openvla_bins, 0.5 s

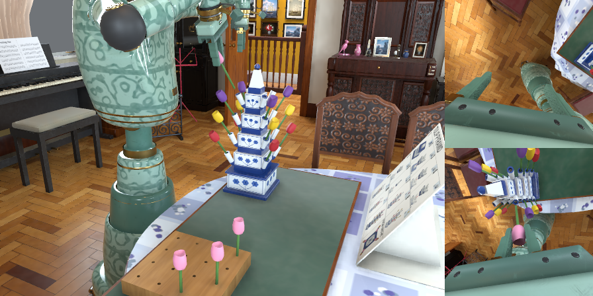R -11 -255 1070, 16 77 62, -33 63 -70, 24. L 80 -423 1578, -1 94 34, -14 34 -93, 110. Base. Camera 568, 1 -94 -34

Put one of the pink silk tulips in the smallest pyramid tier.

130 131 130 128 128 128 45 128 128 128 128 128 128 255 128 128 128
